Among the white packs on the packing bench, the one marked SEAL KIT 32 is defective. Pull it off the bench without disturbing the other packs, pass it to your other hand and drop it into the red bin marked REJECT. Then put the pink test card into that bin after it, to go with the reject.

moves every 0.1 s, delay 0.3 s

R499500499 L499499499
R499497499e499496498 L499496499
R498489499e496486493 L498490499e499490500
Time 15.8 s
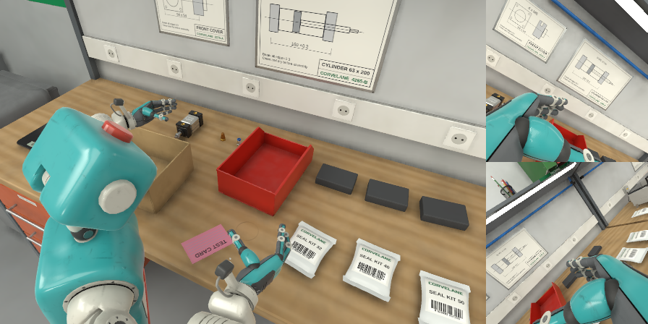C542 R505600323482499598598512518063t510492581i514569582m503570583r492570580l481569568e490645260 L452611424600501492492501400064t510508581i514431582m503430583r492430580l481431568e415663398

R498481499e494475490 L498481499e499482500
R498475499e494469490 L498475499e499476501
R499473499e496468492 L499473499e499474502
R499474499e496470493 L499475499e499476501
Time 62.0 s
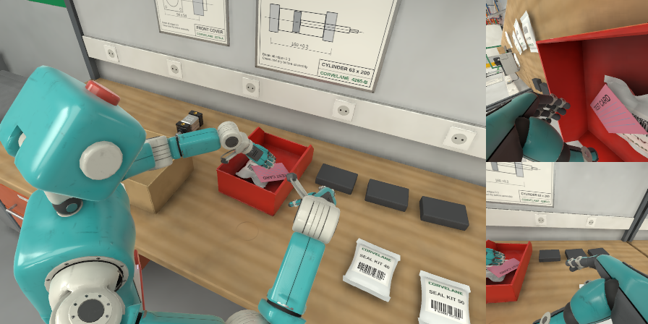C542 R532624363466571562588500548063t510492581i516569582m504570583r494527543l486526539e501624291 L513665437526571565423475558051t510499582i514439583m503439583r492439580l482439571e441634408

hold
L497489498
L495477497t500504500i500497500m500496500r500496500l499496498
L491464493
L487457489t500505500i500495500m500494500r500494500l499494497
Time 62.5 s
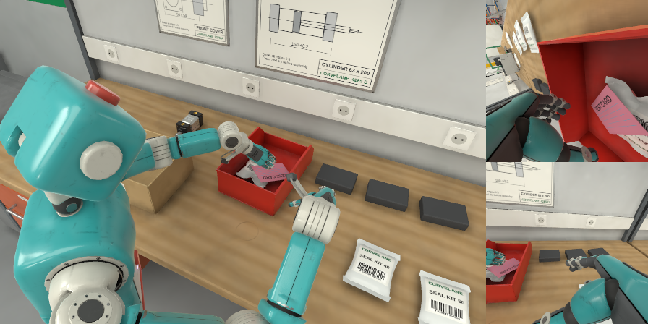C542 R532624363466571562588500548063t510492581i516569582m504570583r494527543l486526539e501624291 L513665437526571565423475558050t510499582i513439583m503439583r492439580l482439571e441634408

L484457486t500505499i500495499m500495500r500495500
L484461486t500504499i500495499m500495500r500495500l500495497
L487469489l500496498
L491477492
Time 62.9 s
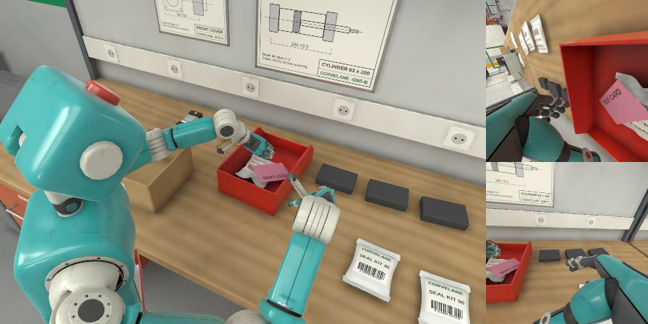C542 R532624363466571562588500548063t510492581i516569582m504570583r494527543l486526539e501624291 L510652435526571565423475558059t510504582i514435583m503435583r491434581l482437570e437629411

L495487495
hold
hold
hold
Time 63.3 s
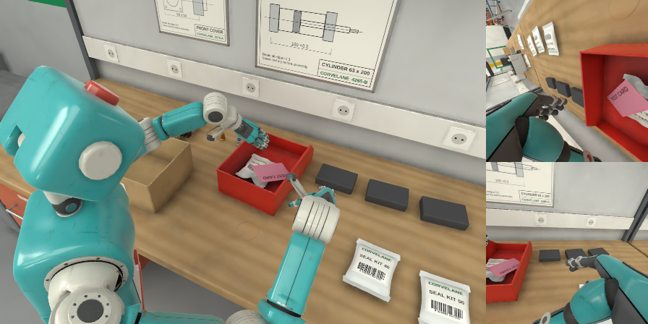C542 R532624363466571562588500548063t510492581i516569582m504570583r494527543l486526539e501624291 L505639431526571566423475558064t510507581i514430582m503430583r491430581l482432568e433624414

hold
hold
L499500499
hold
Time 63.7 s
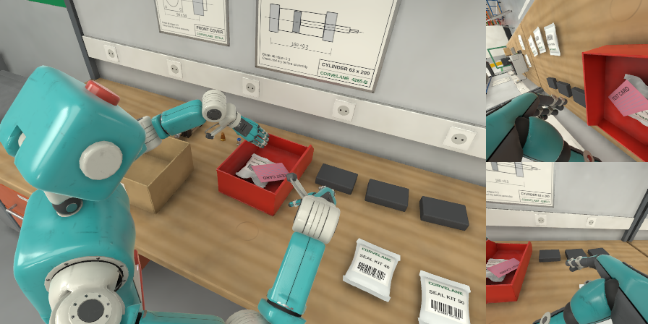C542 R532624363466571562588500548063t510492581i516569582m504570583r494527543l486526539e501624291 L505637430526571565423475558064t510507581i514430582m503430583r491429581l482432568e433624414

hold
hold
hold
hold
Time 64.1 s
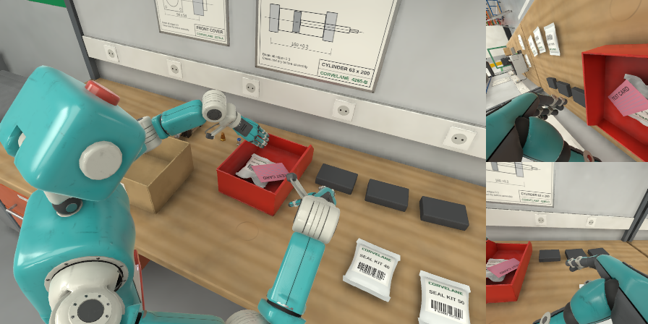C542 R532624363466571562588500548063t510492581i516569582m504570583r494527543l486526539e501624291 L505638430526571565423475558064t510507581i514430582m503430583r491429581l482432568e433624414

done
